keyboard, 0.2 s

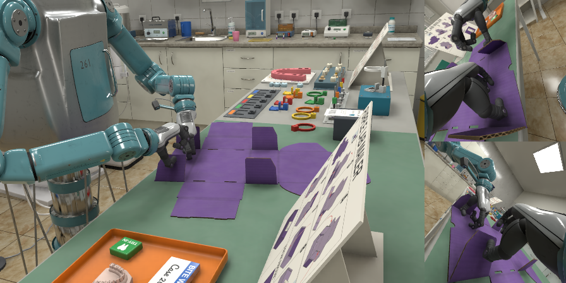R -100 401 1018, 37 81 45, 51 -59 63, 24, tips 17 20 108, 16 74 107, 6 44 74. L -96 461 1132, 1 100 -1, -23 1 97, 23, tips 16 -20 107, 16 -73 107, 6 -44 74. Base. Camera 1300, -2 34 94, 100 5 0

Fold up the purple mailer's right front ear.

R> d2 f13 w16 i2 l1 thumb -1 -1 0 L> z6 thumb 1 1 -1
